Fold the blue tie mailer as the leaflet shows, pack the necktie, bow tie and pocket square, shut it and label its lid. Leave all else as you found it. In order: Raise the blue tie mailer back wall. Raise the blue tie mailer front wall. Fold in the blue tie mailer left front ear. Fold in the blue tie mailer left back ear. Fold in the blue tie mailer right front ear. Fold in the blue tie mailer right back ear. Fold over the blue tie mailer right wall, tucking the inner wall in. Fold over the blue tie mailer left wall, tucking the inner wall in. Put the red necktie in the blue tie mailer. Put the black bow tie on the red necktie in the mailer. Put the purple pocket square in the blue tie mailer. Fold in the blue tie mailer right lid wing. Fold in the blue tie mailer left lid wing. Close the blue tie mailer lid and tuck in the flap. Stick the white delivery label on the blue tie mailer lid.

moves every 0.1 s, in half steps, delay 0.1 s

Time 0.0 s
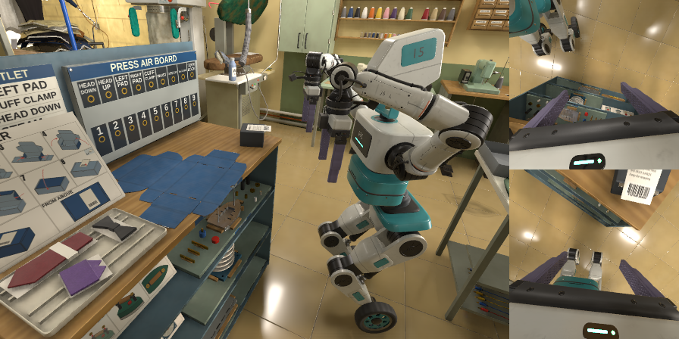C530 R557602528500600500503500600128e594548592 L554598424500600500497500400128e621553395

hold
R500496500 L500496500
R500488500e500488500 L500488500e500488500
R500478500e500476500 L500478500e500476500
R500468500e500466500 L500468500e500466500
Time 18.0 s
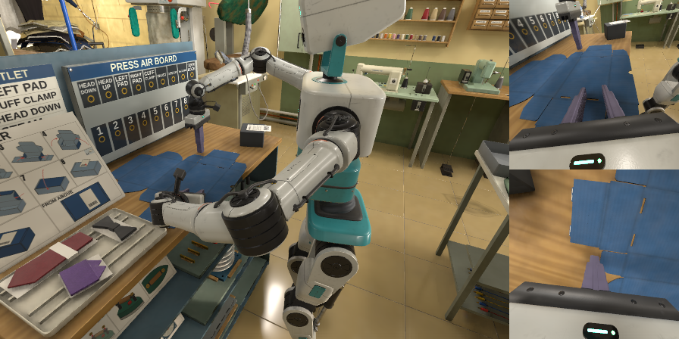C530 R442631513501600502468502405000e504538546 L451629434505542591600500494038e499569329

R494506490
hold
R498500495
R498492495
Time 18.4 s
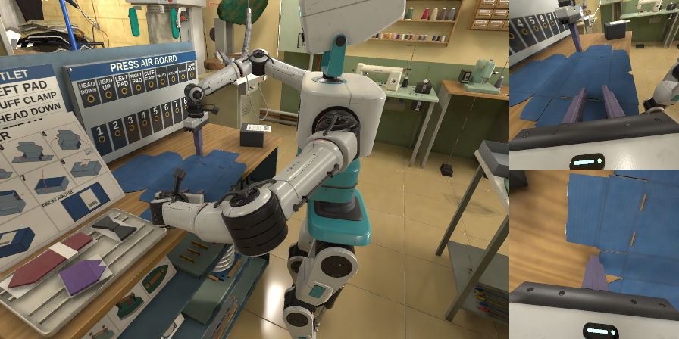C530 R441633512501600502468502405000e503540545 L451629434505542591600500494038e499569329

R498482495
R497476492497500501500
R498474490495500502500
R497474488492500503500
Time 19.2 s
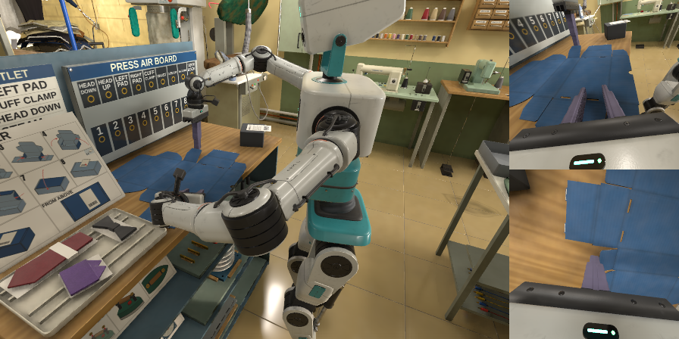C530 R440622509496599491468490406000e507537549 L451629434505542591600500494038e499569329

R503492512441504527530
R500506518432506532500
R496518514433506535532
R492524503435506534500
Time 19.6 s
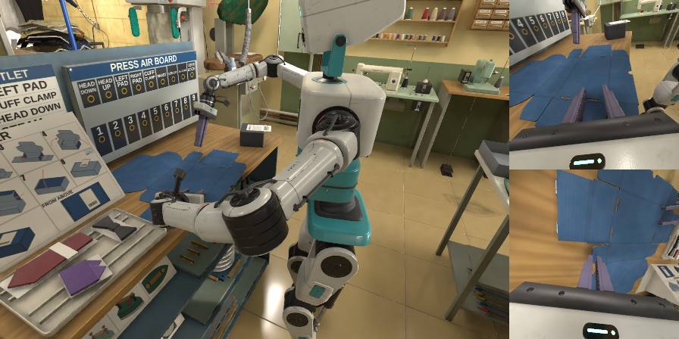C530 R440623511477585452472447420018e521547568 L452629434505542591600500494038e500569329

R489522499442506530500
R492516503462506520500
R496508503485504508500
R498502499496500503500
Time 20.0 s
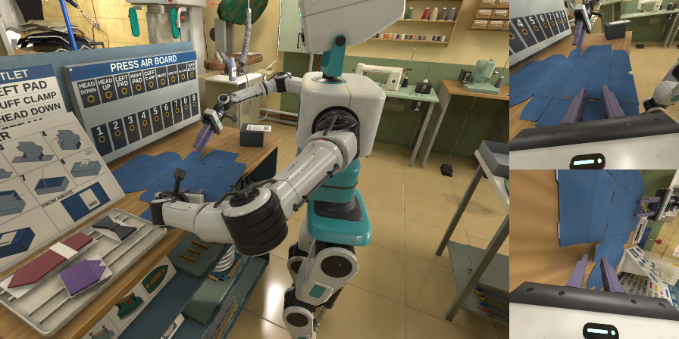C530 R439627511461558428482419445032e534566578 L451629434505542591600500494038e500569329

hold
R498502499
hold
hold
hold
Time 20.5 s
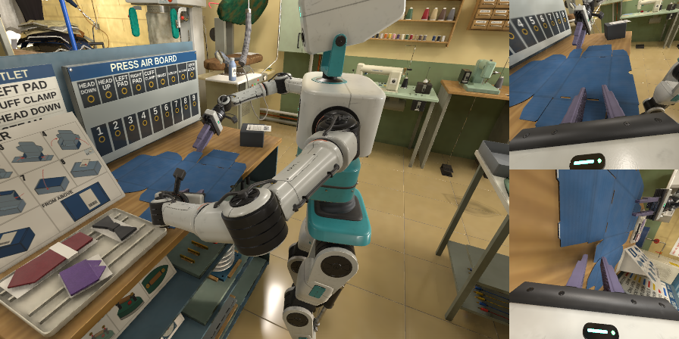C530 R438627511461557428482418445032e534567578 L451629434505542591600500494038e499569329

R492502480504496495495
R484504459511492490490e448476475
R481508451523486480500 Le497492501
R482508458532482471485
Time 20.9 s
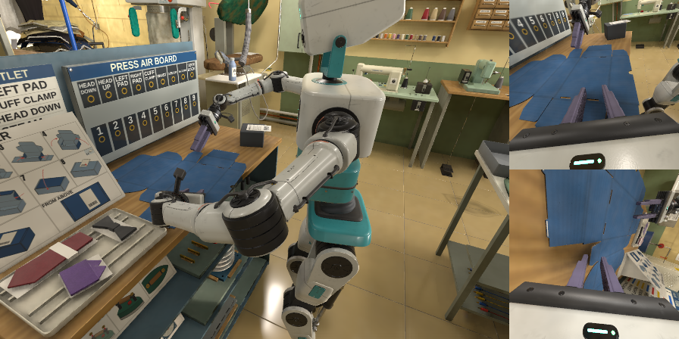C530 R437627506468563430480423439022e529565575 L451629434505542591600500494038e500570329

R484506468527478466500
R489506477518476462500
R489500481512478466484
R495500487507488481500
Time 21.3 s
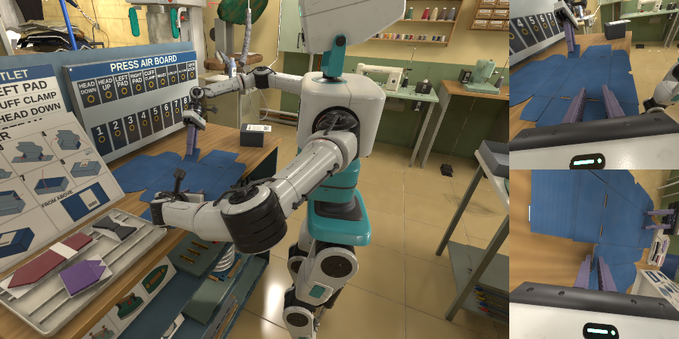C530 R433627498501580440475442423003e504558552 L451629434505542591600500494038e499568329

hold
R503506499501498498500
hold
hold
